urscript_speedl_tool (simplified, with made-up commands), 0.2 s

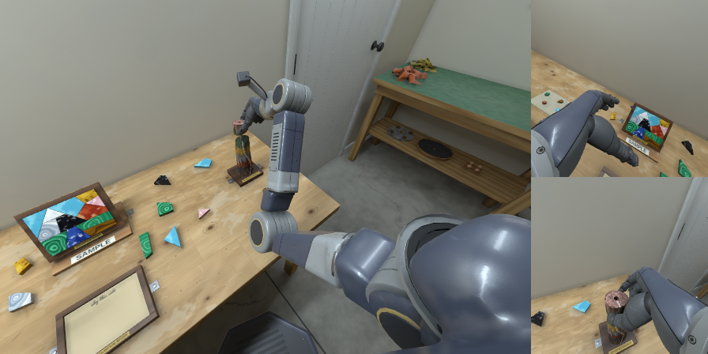R -76 351 538, -59 81 7, 1 -7 100, 24, tips 14 18 124, 14 71 125, 7 45 62, -10 43 56, -22 42 51. L -511 309 75, 12 64 76, 99 0 -15, 96, tips 15 12 123, 21 -106 124, 4 -106 125, -13 -107 122, -28 -104 102. Base. Head -21 48. Camera 1395, 0 74 67, 100 0 0

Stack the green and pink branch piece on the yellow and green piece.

right: speedl(in_tool([-0.041, -0.003, 0.056, 0.00, 0.00, 0.00]), a=5)
right: rq_move(230)
right: set_thumb([0.000, 0.000, 0.000])
right: set_index([0.000, 0.000, 0.000])
right: set_middle([0.000, 0.000, 0.000])
right: set_ring([0.000, 0.000, 0.000])
right: set_little([0.000, 0.000, 0.000])
left: speedl(in_tool([0.000, 0.000, 0.000, 0.00, 0.00, 0.00]), a=5)
left: rq_move(0)
left: set_thumb([0.000, 0.000, 0.000])
left: set_index([0.000, 0.000, 0.000])
left: set_middle([0.000, 0.000, 0.000])
left: set_ring([0.000, 0.000, 0.000])
left: set_little([0.000, 0.000, 0.000])
set_base([0.000, 0.000, 0.00])
set_head([0.00, 0.00])
